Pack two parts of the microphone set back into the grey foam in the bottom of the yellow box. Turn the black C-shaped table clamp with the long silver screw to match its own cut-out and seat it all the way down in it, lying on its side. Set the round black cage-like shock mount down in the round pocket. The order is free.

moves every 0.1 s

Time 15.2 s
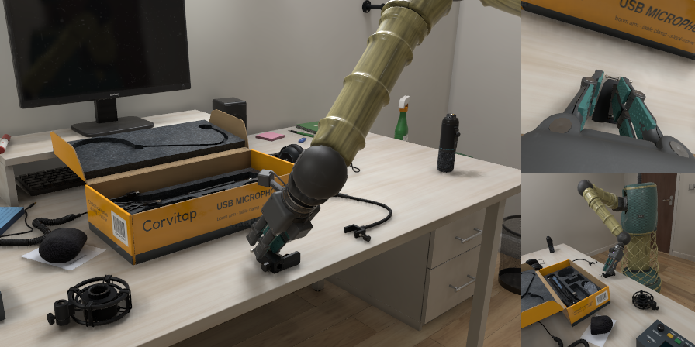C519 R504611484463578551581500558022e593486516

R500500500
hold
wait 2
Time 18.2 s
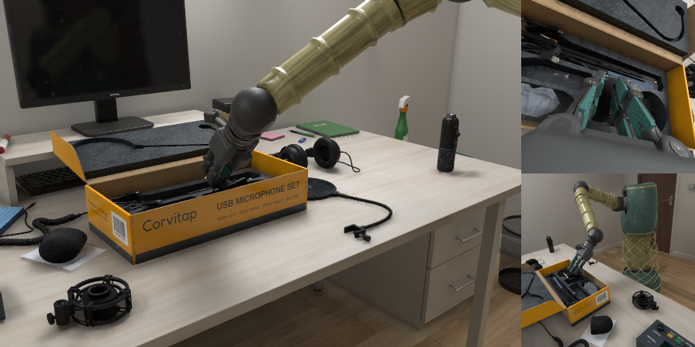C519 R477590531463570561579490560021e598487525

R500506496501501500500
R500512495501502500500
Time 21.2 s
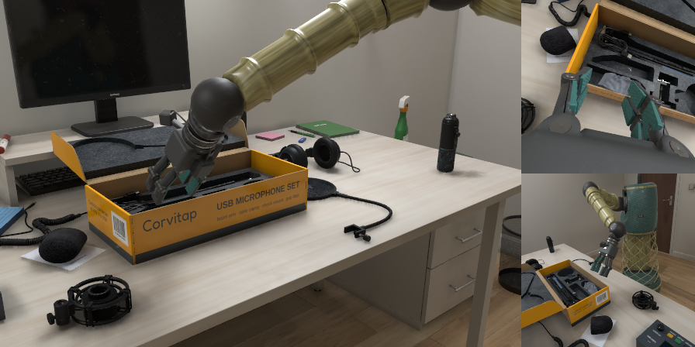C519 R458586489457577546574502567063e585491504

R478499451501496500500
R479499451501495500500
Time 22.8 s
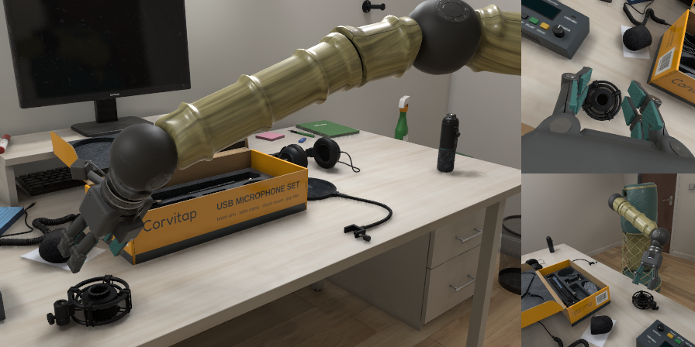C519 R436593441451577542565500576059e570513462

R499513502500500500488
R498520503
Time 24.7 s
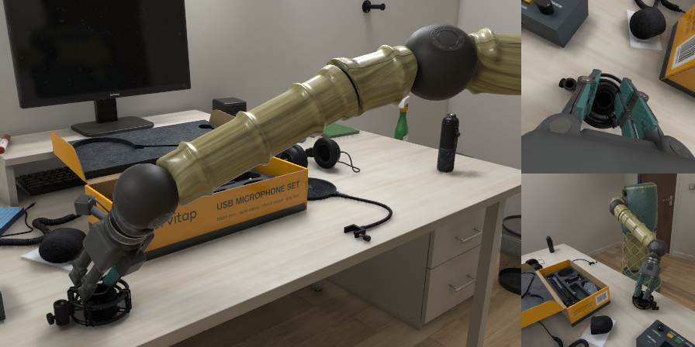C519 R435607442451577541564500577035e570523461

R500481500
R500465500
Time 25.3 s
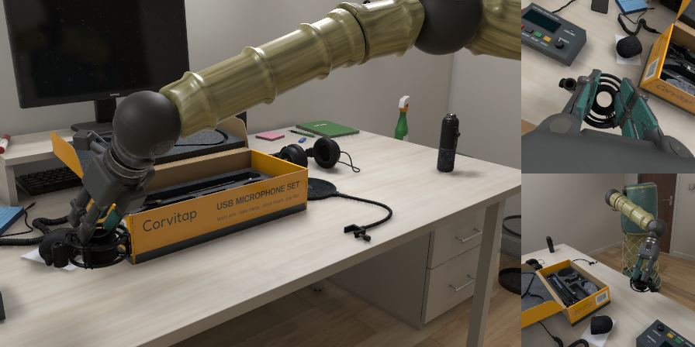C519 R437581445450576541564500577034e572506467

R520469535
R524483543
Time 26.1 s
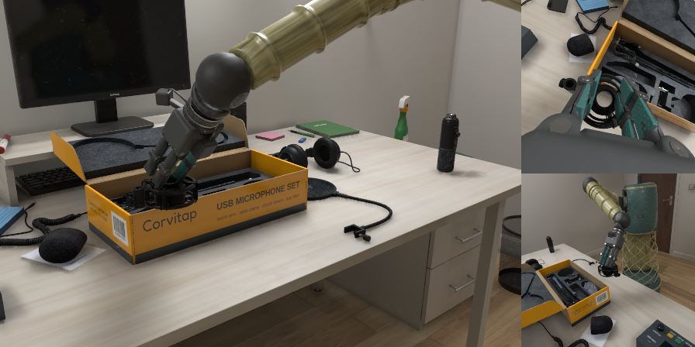C519 R461574485451576542566501575034e588484505

R527500547
R527500546
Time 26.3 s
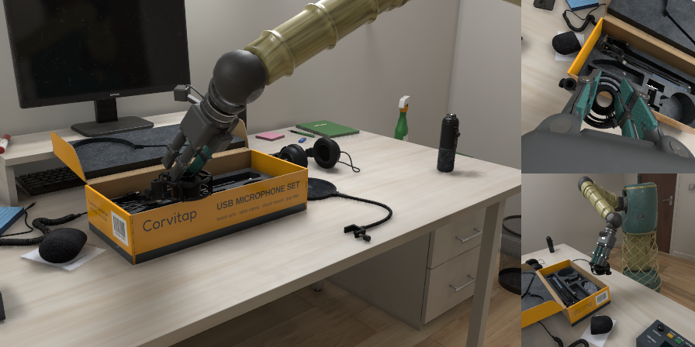C519 R467575495451576542566501575034e594481514

R528500547
R528499546500501499500
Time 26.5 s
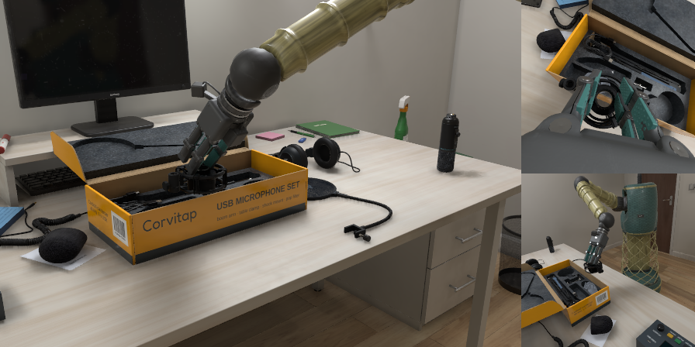C519 R473575506451577542566501575034e600480523

R528500547
R527499546500501500500
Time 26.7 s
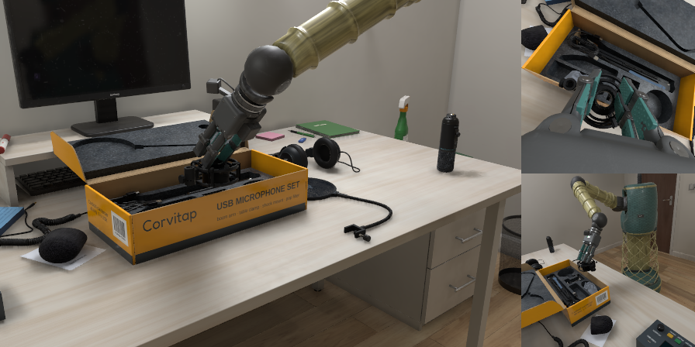C519 R479575516452577542567500574034e606478530

R527499547
R527499546500501500500
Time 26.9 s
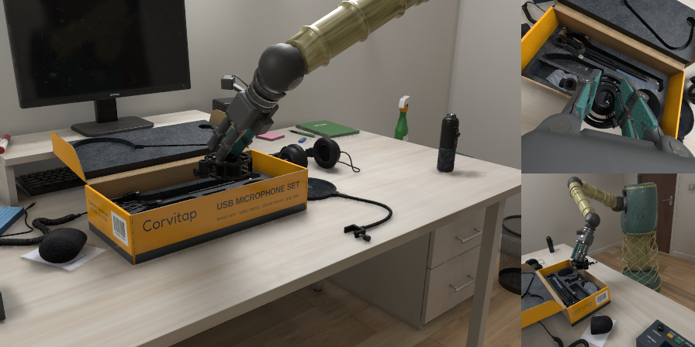C519 R485575526452577543567501574034e613478538

R528500546
R528499546500501500500
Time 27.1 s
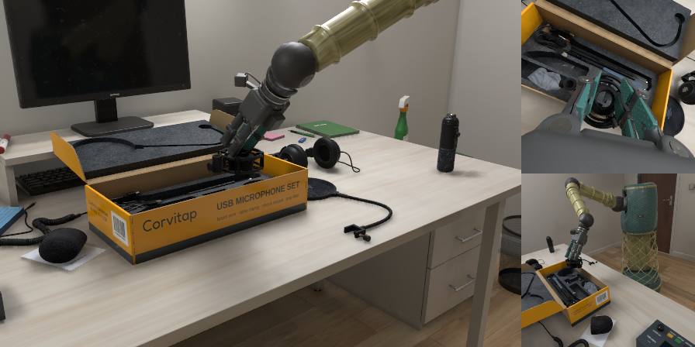C519 R491575536452577543567501574034e620478545

R528500546
R525503542500501499500
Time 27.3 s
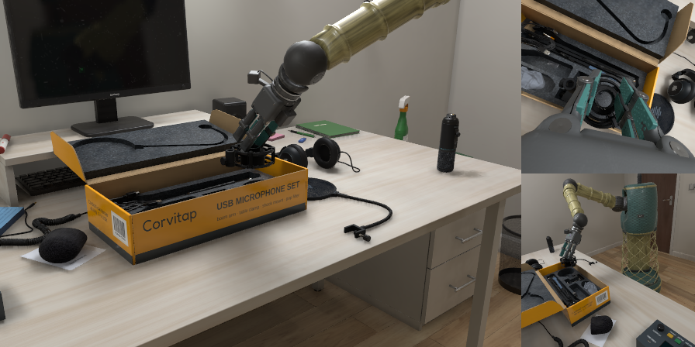C519 R497575547452577543568501574034e628479551

R521508537
R513517523
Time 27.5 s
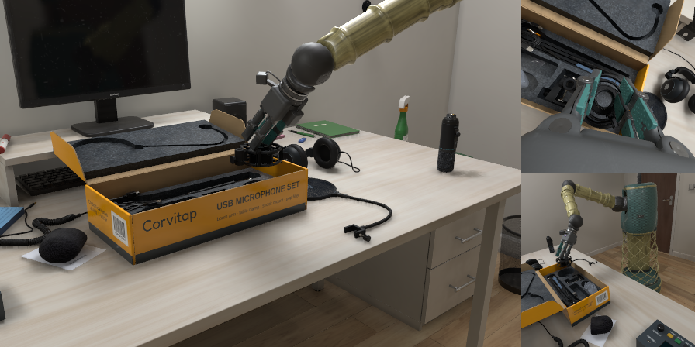C519 R501577554453577543568501573034e633481556

R507525510501501500500
R502524502
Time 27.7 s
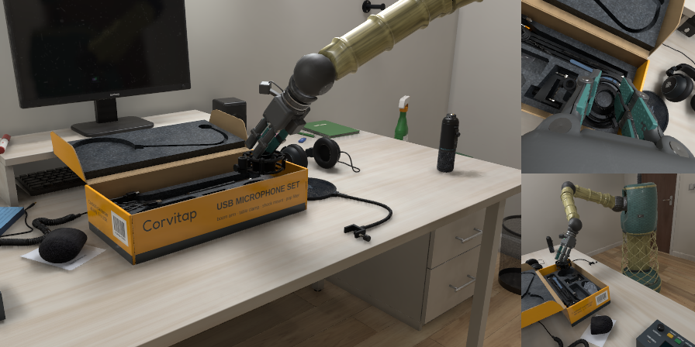C519 R502584556453577544569500573034e633483557

R500518499
R501508498
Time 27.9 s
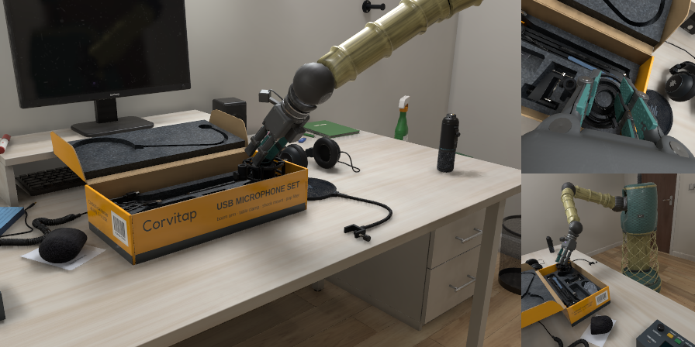C519 R502587556454577544569500573034e632485557

hold
R500498499
hold
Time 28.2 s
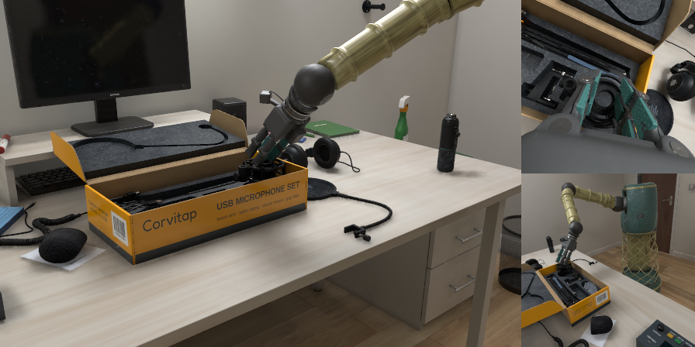C519 R502587556453577544569500573034e632485557

hold
hold
R502505498
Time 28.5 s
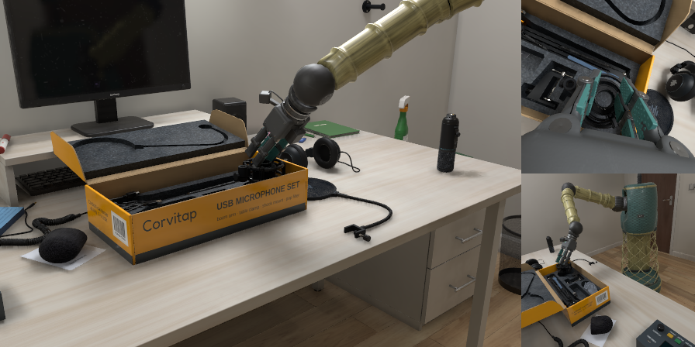C519 R502587556453577544569500573034e632485557

R503511497
R502514498
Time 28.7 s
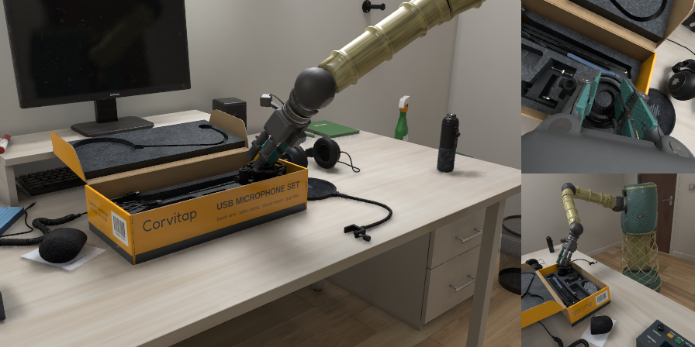C519 R503590555453577544569500573034e631486557

R501513499
R500515499
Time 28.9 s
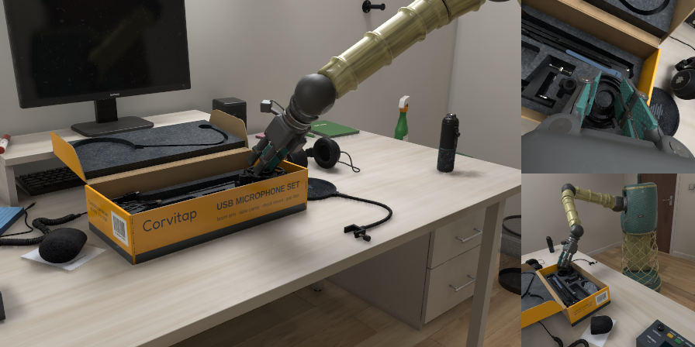C519 R503593555454577544569500573034e630487557

R500516499
R500518499
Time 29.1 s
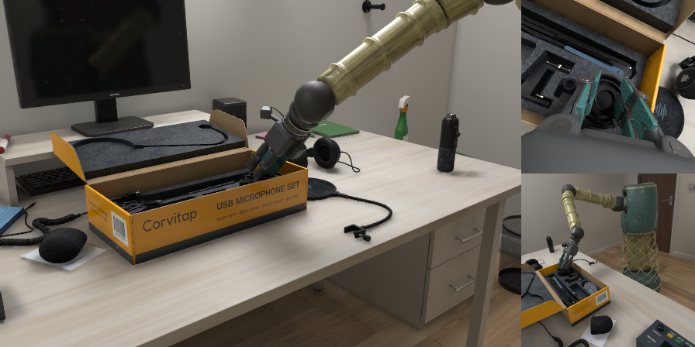C519 R503597555453577544569500573034e629489556

R501518499
R500514500
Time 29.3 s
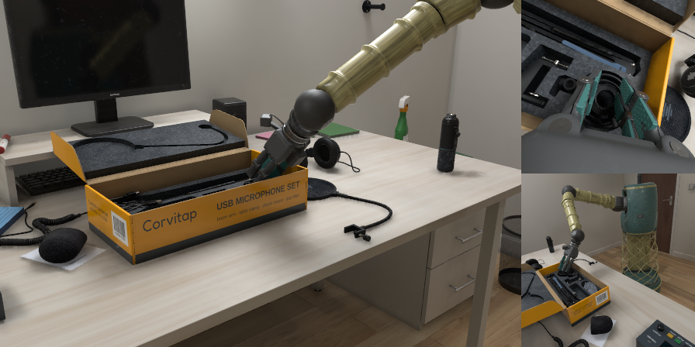C519 R503601555453577544569500573034e628491556

R500509500
R500504499
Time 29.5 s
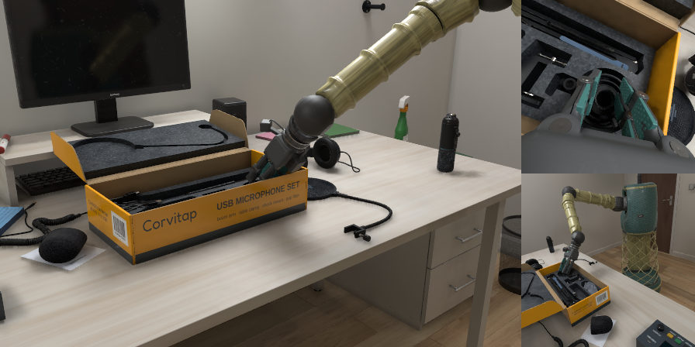C519 R503604555454577544569500573034e627492556

hold
R501499499
hold
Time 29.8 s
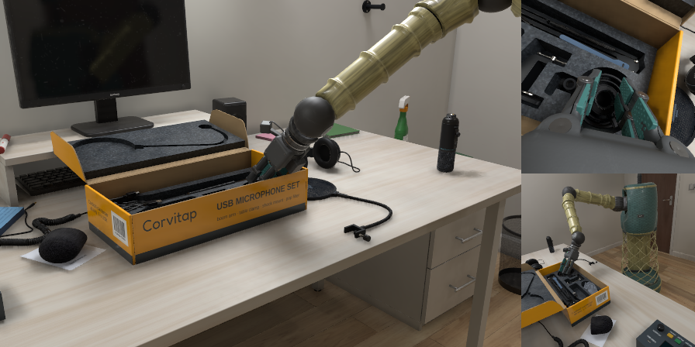C519 R503604555453577544569500573034e627493556

hold
hold
R500499499500500500510
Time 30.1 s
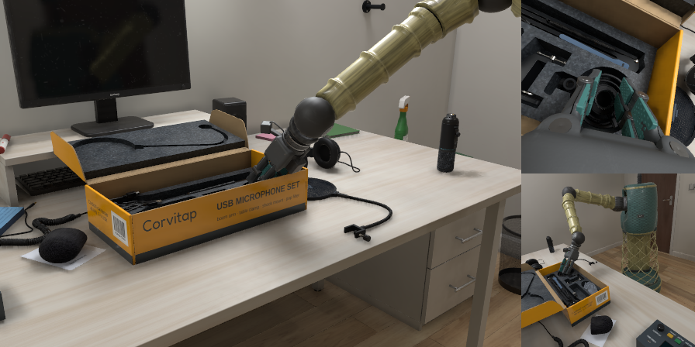C519 R503604555453577544569500573034e627493556

hold
hold
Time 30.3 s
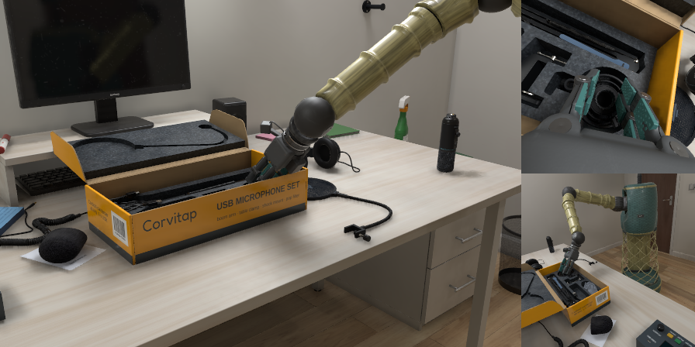C519 R503604555453577544569500573044e627493556

hold
R500496500
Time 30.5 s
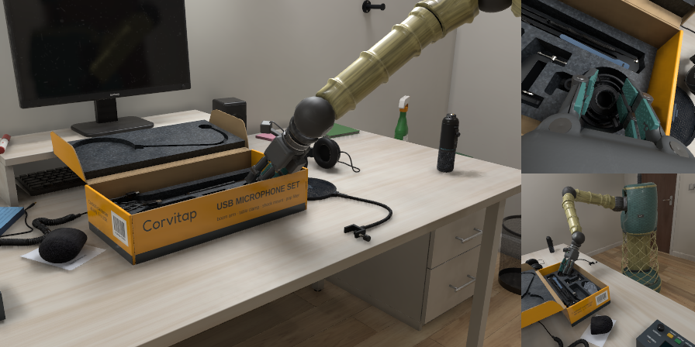C519 R503604555453577544569500573045e627493556

R500489500
R500482499500500501507
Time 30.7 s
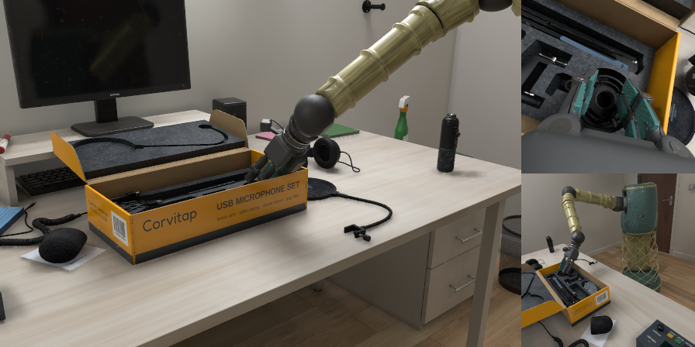C519 R503603555453577544569500573045e627492556

R501476499
R502470499500499500522
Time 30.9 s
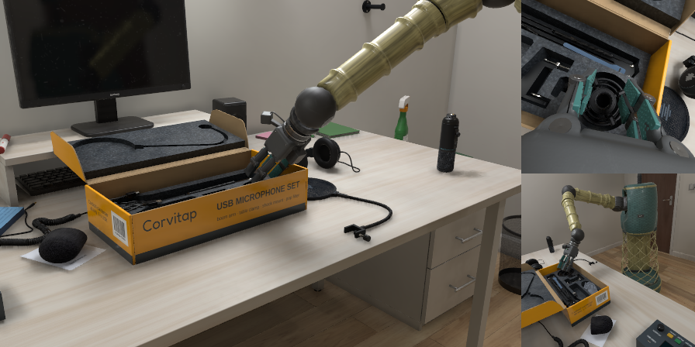C519 R503597555453576544569501573051e629490557

R502461498
R504459497501496501525
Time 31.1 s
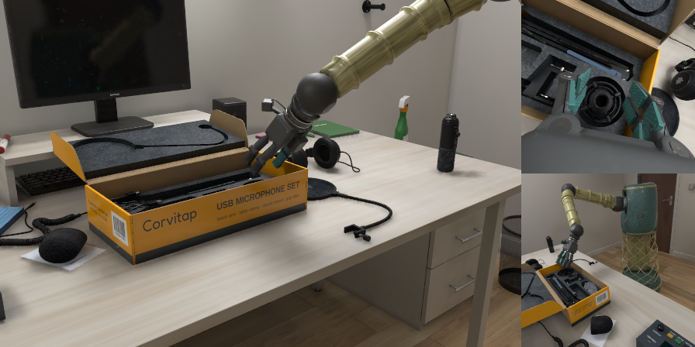C519 R503589555452576543568501573068e633486557

R508462495503491503500
R512468494504487505525
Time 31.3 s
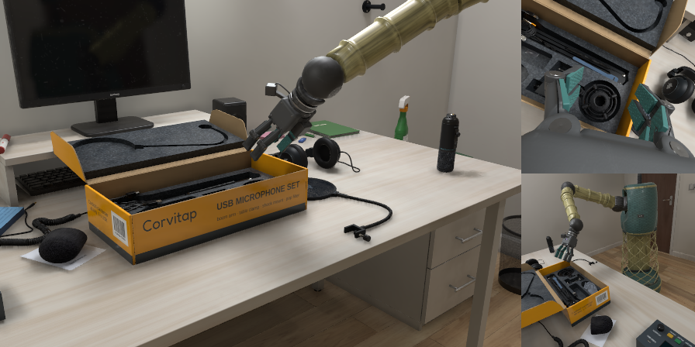C519 R505581554448574542563500578088e638483560

R513474493503486505500
R512480493503488504514
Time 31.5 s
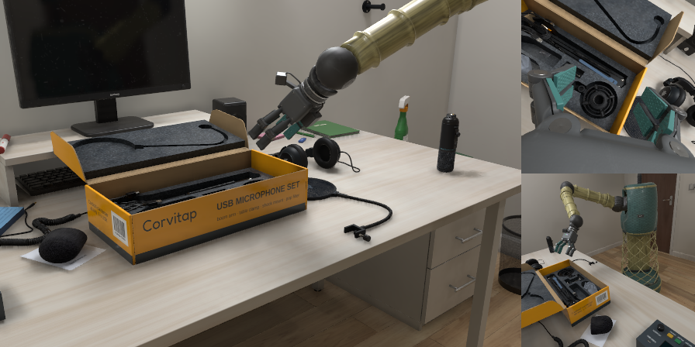C519 R508575552441571538554501584104e646482564

R508485494503490503500
R505491496502494502500
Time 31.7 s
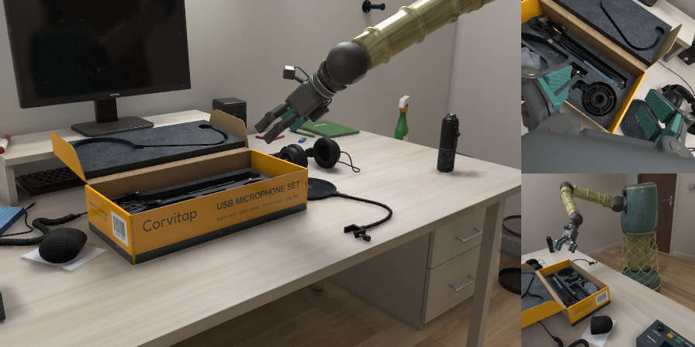C519 R510571551436569534547500588112e651482566

R502496498500498501500
hold
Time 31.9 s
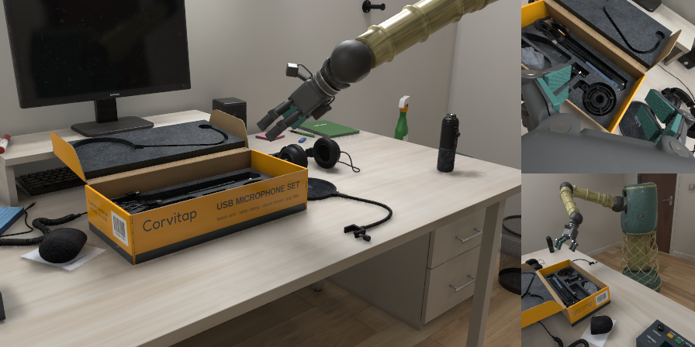C519 R510570551435568533546500589112e653482567

hold
hold
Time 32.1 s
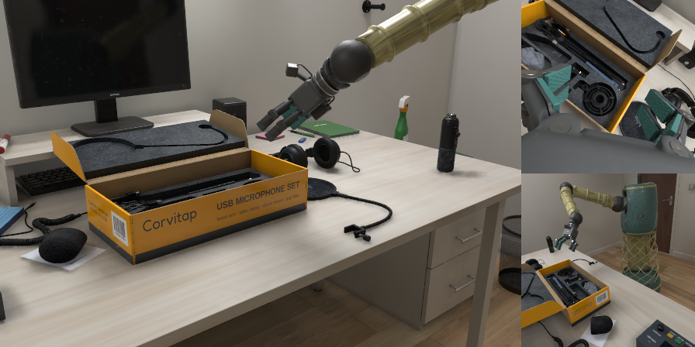C519 R510570551435568533546500589112e653482567

hold
hold
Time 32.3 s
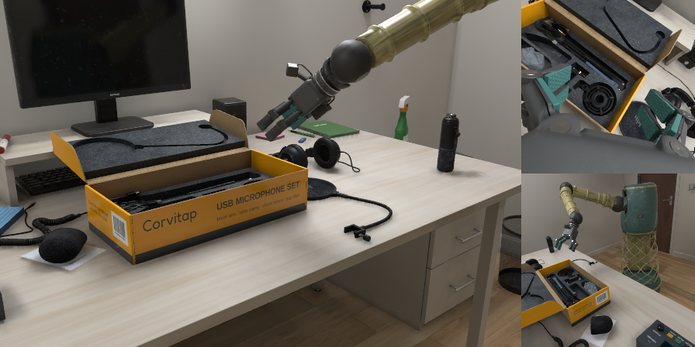C519 R510570551435568533546500589112e653482567

hold
hold
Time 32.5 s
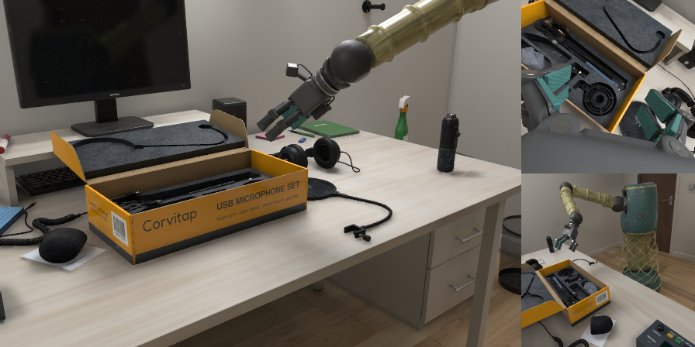C519 R510570551435568533546500589112e653482567

hold
hold
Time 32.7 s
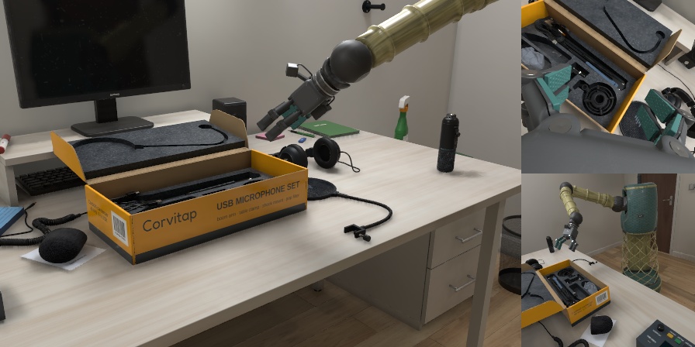C519 R510570551435568533546500589112e653482567

done
